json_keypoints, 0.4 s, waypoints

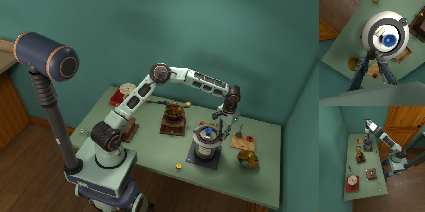R 380 -478 210, 0 1 -100, 52 85 1, 24. Base. Camera -604 -461 1274, 69 24 -68, 33 -94 1
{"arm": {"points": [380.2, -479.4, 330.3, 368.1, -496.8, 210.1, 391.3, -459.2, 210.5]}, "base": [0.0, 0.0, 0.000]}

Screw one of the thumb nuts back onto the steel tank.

{"arm": {"points": [380.5, -478.4, 332.3, 366.8, -501.9, 212.3, 392.7, -454.1, 212.3]}, "base": [-0.1, -0.7, 0.000]}
